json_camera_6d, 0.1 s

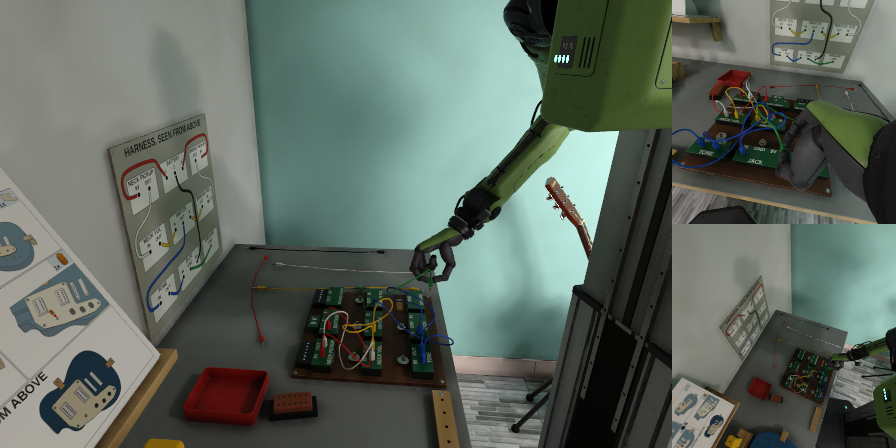R 215 139 986, -9 99 -8, -97 -7 23, 0, tips 16 36 106, 19 55 109, 7 45 62, -10 43 56. Base. Camera 1412, -2 -92 -38
{"arm": {"position": [0.215, 0.139, 0.986], "rotation": [-0.226, -0.102, -0.969, -0.970, -0.072, 0.234], "gripper": 0.000, "thumb": [0.016, 0.036, 0.106], "index": [0.019, 0.055, 0.109], "middle": [0.007, 0.045, 0.062], "ring": [-0.010, 0.043, 0.056]}, "base": [0.000, 0.000, 0.000]}

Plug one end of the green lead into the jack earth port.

{"arm": {"position": [0.211, 0.157, 0.981], "rotation": [-0.297, -0.220, -0.929, -0.938, -0.118, 0.327], "gripper": 0.000, "thumb": [0.018, 0.046, 0.100], "index": [0.021, 0.045, 0.102], "middle": [0.007, 0.045, 0.062], "ring": [-0.010, 0.044, 0.055]}, "base": [0.000, 0.000, 0.000]}
